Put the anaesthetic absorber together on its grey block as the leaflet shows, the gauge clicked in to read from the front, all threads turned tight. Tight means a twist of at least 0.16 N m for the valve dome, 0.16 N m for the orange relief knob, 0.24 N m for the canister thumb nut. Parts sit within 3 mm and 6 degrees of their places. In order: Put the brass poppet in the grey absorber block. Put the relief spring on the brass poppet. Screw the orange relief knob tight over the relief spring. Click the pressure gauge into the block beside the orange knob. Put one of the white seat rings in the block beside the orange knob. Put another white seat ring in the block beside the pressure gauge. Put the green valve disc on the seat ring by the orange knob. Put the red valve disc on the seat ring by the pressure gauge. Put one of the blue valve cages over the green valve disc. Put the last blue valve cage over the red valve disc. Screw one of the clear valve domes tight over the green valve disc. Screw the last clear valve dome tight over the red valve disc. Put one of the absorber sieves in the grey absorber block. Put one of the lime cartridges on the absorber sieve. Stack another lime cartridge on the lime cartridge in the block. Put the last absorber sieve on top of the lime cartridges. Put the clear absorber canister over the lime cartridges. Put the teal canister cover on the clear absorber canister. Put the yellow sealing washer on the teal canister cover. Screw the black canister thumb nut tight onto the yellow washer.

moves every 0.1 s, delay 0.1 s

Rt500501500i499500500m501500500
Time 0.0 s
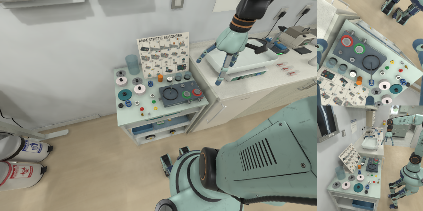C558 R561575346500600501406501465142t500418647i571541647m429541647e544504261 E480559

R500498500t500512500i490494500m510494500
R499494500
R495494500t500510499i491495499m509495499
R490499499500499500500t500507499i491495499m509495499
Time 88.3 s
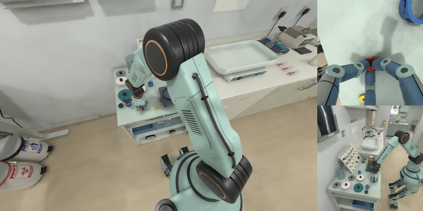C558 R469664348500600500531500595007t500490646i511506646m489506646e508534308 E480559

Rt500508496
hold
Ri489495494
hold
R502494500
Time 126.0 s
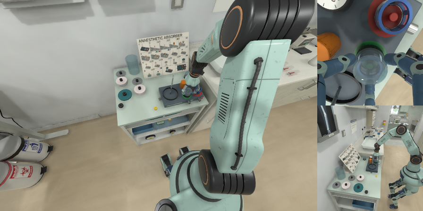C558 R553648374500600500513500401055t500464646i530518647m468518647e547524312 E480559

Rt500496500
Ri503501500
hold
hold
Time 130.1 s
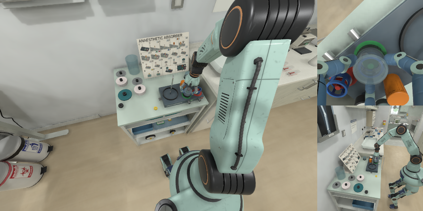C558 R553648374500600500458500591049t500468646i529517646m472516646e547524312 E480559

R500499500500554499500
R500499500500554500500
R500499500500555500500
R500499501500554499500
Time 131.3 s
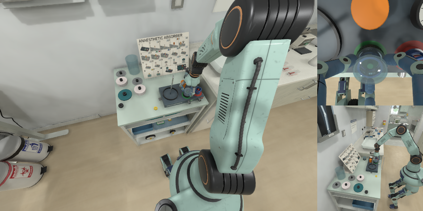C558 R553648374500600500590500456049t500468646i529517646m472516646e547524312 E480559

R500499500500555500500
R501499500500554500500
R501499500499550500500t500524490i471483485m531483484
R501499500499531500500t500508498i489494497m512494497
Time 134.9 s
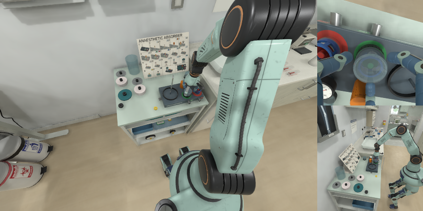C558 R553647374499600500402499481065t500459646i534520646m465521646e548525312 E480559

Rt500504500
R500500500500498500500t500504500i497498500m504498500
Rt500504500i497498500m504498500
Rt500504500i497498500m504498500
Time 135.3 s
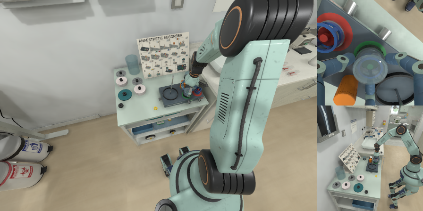C558 R553648374500600500407500463055t500465646i530518646m469518646e547525313 E480559

Rt500506499i493496498m508495498
Rt500518494i477487491m523487490
Rt500529487i465480480m535479479
Rt500531485i463478477m538478476
Rm537478477
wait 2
R500499500500524500500
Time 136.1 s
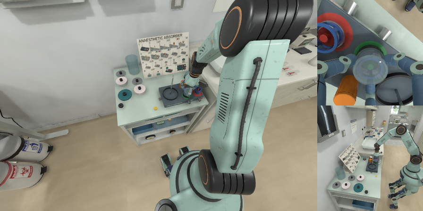C558 R553648374500600499407500463049t500468646i528517646m472517646e547525313 E480559

R500499500500548499500
R500499500500555499500
R500499500500555500500
R500499500500556500500
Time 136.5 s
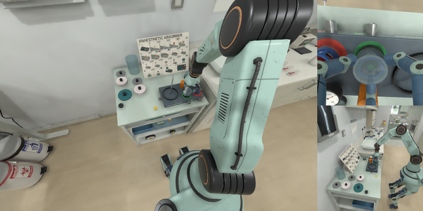C558 R553648374499600500408500540049t500468646i529516646m472518646e548525312 E480559

R500499500500555499500
R500499500500555499500
R500499501500555499500i462480477m535476477
R500499501500556499500
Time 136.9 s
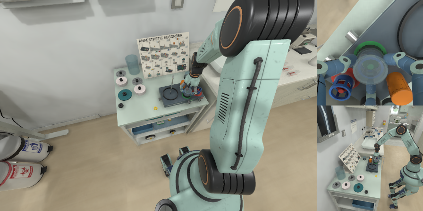C558 R553648374500600500469500595049t500468646i529516646m472518646e547525312 E480559

R500499500500556500500
R500499500500556500500
R501499500499555500500
R501499500499556499500
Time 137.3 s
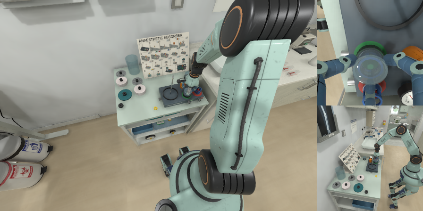C558 R553648374499600500551500586049t500467646i528516646m472517646e547525312 E480559

R501499500500555499500
R501499500500556500500
R501499500500556500500
R501499500499556500500
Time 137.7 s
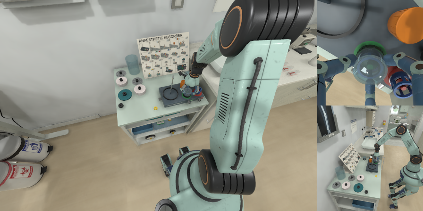C558 R553648374500600501598500518049t500467646i528516646m471516646e547525312 E480559

R500499500499554500500i464481478
R500499500500545499500
R500499499500536499500
R500499500500531500500
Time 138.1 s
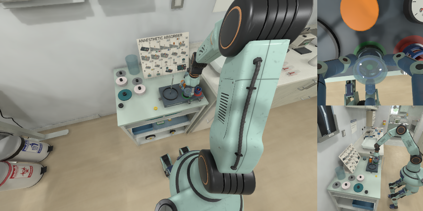C558 R553648374501600500587500451049t500467646i528516645m472517646e547525312 E480559

R501499500500527500500
R501499500500524500500
R500499500500521500500
R501499500500518500500t500530486i461484477m533474477
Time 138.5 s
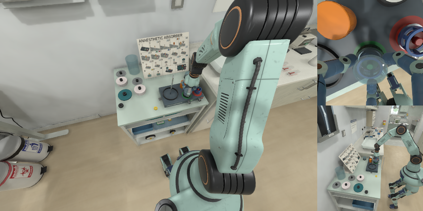C558 R553648374500600500564500423049t500468646i531512645m475520646e547525312 E480559

R501499501500515500500i459488478m530471478
Ri457490478m528468478
R501499500500504500500
Ri456493478m527465477
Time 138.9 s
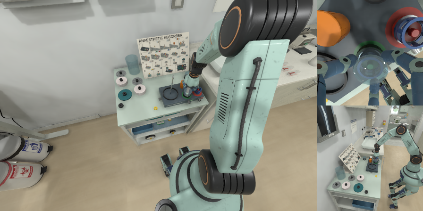C558 R553648374500600500555500417049t500468645i532510645m477523645e547525312 E480559

hold
Rt500523491i464492484m524471483
Rt500508498i488497497m509491497
Rt500499500i501500500m499501500
Rt500497500i502502500m497501500
Rt500497500i502503500m497501500
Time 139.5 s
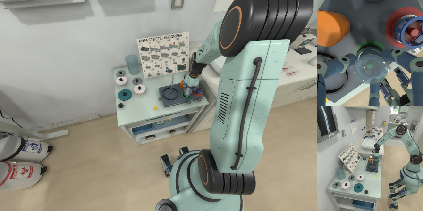C558 R553648374500600500554500416054t500465646i534510645m475525646e547525312 E480559

Rm498500500
hold
hold
R500498500t500496500i502505500m493500500
R500488500i502507501m492498501
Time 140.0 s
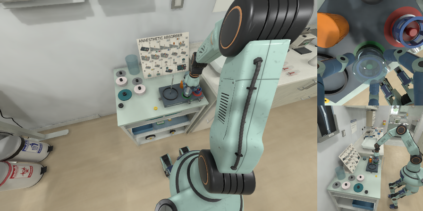C558 R553648374500600500553500415058t500463646i535512646m473525646e547524312 E480559

R501477503500498500500t500496501i501507501m493497501
R503471516500488500500
R506472532499477500500m498499500
R509483544499469500500i500501500m498499500
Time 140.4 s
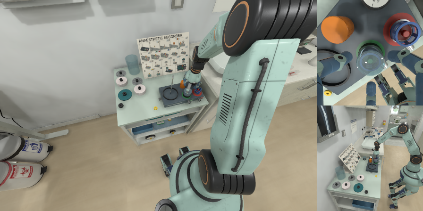C558 R554638379500600501563500423066t500459647i536520647m465522647e548523311 E480559

R510496549500465501500i500501500
R510504551500462501500
R510508550501462500500
R510511551501462500500
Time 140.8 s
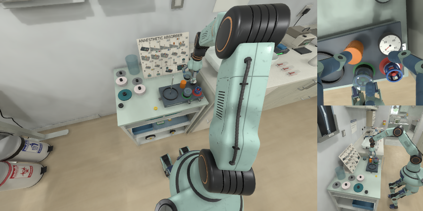C558 R558636400500600499594500467067t500458647i536521647m464521647e551537325 E480559

R510513551501463500500
R510514549501465501500
R509513545501467501500
R506516534501475500500
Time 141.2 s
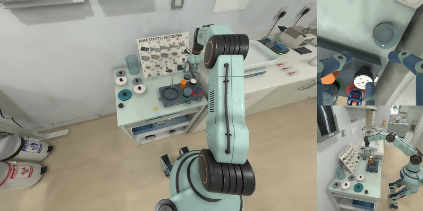C558 R562641422500600499598500521067t500458647i536521647m464521647e555562340 E480559

R503520520501485500500
R501514509501493500500
hold
R500501500
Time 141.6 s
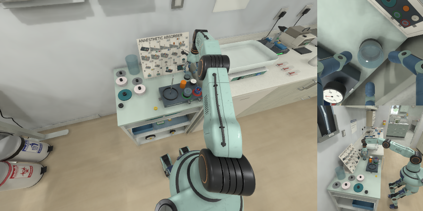C558 R564647429500600499591500541067t500458647i536521647m464521647e556575344 E480559

hold
R500501500
R500505500
R500512500
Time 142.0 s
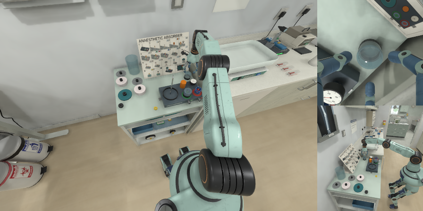C558 R564648430500600500591500541067t500458647i536521647m464521647e556575344 E480559

R500516500
R500517500t500503500i497498500m503498500
R500516500t500506499i493496499m507496499
R500514500t500503500i498499500m502499500
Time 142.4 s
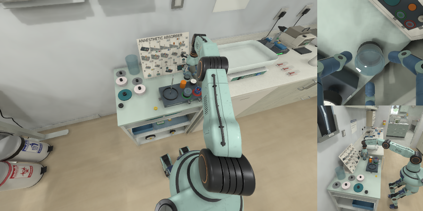C558 R564655429500600500591500541064t500460647i535520647m465520647e556578344 E480559

R500509500
Rt500499500m499501500
hold
Rt500505500i496498500m504497500
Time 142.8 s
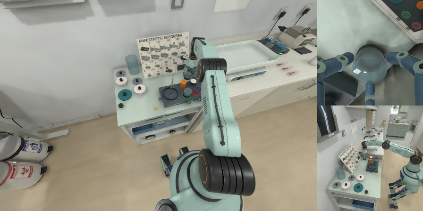C558 R564658430500600500591500541060t500462647i533519646m467519647e556579345 E480559

Rt500505500
Rt500505500i496498500m504498500
Rt500501500i499500500m501500500
Rt500510497i488493496m513493496
Rt500522491i473484487m528484487
Rt500532484i462478476m539477475
Ri462478477m538478476
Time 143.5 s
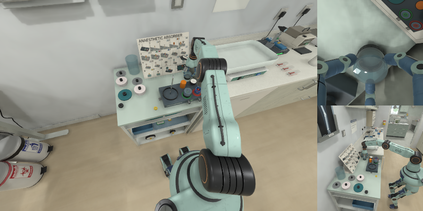C558 R564658430500600500591500541050t500468646i529517646m472517646e556579345 E480559

Rt500531486m537478477
Rt500530486
Ri463477477
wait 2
R500489499
R499477497500499500500
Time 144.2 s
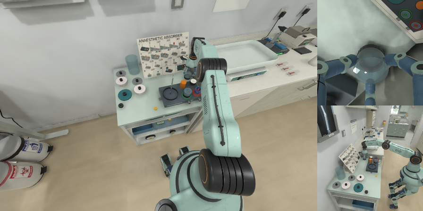C558 R564657429500600500591500541049t500469645i529518646m472517646e556577344 E480559

R495465490500494500500
R491458481500489500500
R490458470500482500500
R493465460500476500500
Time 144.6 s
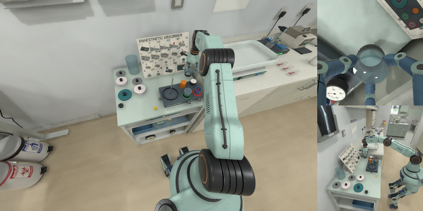C558 R561641423500600501586500552049t500469645i529518646m472517646e553556337 E480559

R501473454500470500500
R509482450499466500500
R517490448499465500500
R521496449499465500500
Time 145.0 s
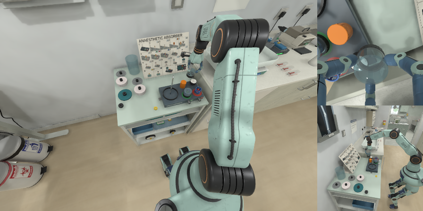C558 R563631403500600501553499585049t500469645i529518646m472517646e553532321 E480559

R523499451499465500500
R521502455499467500500
R516509467499477500500
R509514482499487499500
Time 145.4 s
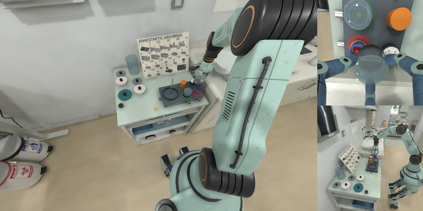C558 R572632382500600502506498600049t500469645i529518646m472517646e555523310 E480559

R503510493
R501504498499499500500
hold
hold
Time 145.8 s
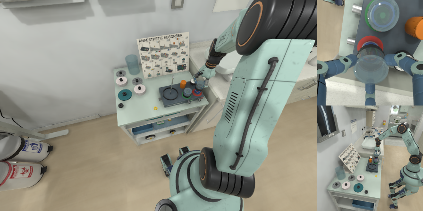C558 R573635379500600501498499600049t500469645i529518646m472517646e555523310 E480559

R501503501
R501508501500500499500
R500513500
R500517500
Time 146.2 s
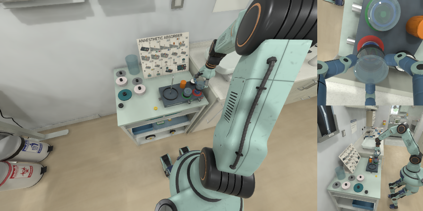C558 R574638379501600501498499600049t500469645i529518646m472517646e555524312 E480559

R500517500i464476477
R500516500
R500513500
R500510500
